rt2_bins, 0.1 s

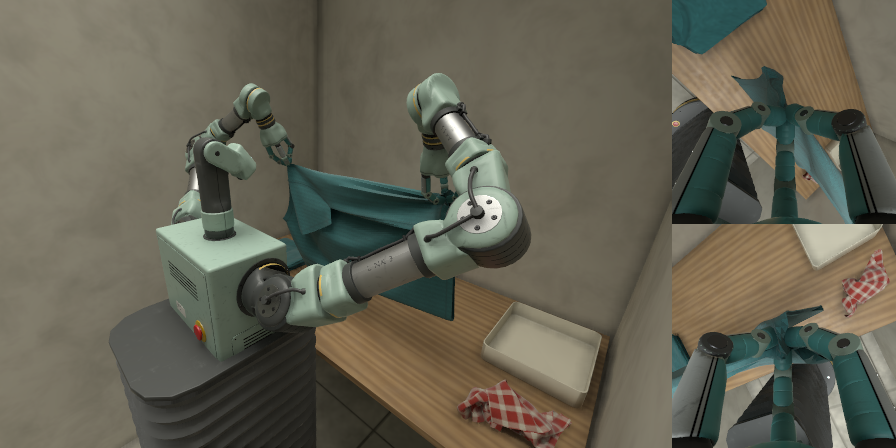R 430 -315 1332, 48 0 -88, -76 -50 -42, 3, tips 0 -12 144, 8 3 142, -8 4 143. L 432 292 1333, 48 0 -88, 88 -1 48, 0, tips 0 9 143, 5 -3 141, -5 -1 141. Base. Camera -254 -624 1531, 67 65 -36, 70 -71 2

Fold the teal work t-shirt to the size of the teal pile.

0 130 128 123 128 128 128 228 128 128 128 128 128 128 128 128 128 130 128 124 128 128 128 224 128 128 128 128 128 128 128 128 128 128 128 128
